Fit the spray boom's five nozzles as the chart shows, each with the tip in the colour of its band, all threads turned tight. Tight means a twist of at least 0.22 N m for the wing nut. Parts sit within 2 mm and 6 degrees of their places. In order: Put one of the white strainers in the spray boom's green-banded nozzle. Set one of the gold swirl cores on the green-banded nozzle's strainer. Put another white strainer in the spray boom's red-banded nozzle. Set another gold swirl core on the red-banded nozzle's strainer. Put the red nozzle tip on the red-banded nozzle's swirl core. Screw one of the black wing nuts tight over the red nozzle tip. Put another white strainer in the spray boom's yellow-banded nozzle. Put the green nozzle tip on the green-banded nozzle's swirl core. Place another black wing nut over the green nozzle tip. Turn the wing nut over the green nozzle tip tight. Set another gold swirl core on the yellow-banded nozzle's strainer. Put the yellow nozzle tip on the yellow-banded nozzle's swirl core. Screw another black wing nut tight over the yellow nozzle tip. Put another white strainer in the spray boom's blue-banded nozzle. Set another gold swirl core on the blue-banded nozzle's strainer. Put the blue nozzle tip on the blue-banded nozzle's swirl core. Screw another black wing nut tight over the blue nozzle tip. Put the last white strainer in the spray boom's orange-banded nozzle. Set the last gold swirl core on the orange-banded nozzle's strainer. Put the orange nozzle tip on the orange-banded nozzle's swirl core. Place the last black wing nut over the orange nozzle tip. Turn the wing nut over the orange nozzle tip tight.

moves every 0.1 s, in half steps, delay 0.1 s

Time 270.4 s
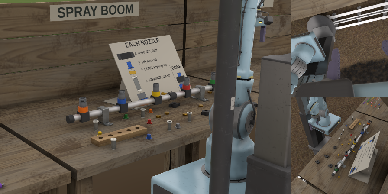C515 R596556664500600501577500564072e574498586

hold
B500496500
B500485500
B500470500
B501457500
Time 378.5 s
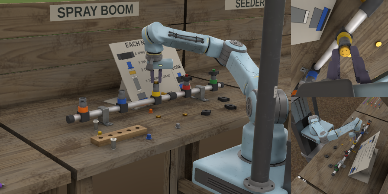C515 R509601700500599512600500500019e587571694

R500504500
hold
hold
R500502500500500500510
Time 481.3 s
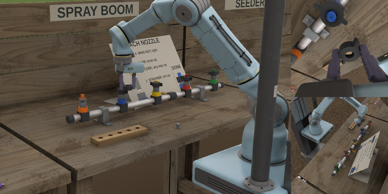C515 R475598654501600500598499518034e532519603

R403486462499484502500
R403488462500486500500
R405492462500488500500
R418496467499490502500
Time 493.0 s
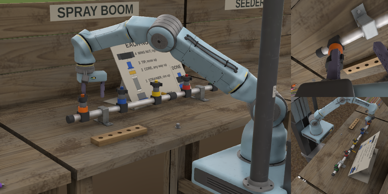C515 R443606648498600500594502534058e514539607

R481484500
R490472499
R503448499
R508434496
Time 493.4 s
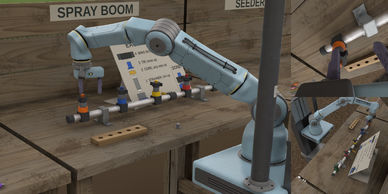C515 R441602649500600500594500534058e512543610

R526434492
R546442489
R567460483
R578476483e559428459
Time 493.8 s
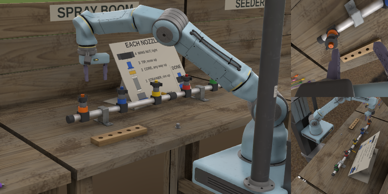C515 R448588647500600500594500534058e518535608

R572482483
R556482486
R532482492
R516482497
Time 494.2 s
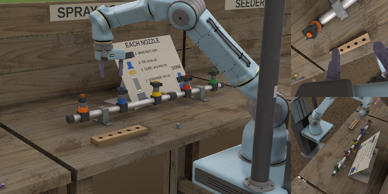C515 R462584643500600500594500535058e530521600

R504490499
hold
hold
hold
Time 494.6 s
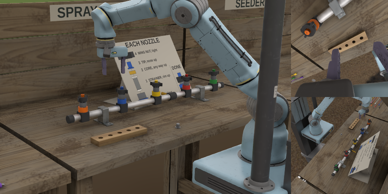C515 R463582643500600500594500535058e532520600

hold
hold
hold
hold
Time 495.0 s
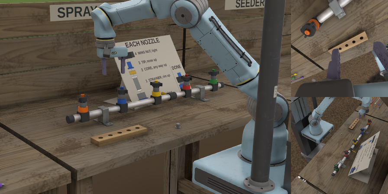C515 R463582643500600500594500535058e532520600

hold
hold
hold
hold
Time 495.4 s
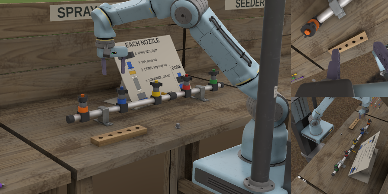C515 R463582643500600500594500535058e532520600

done
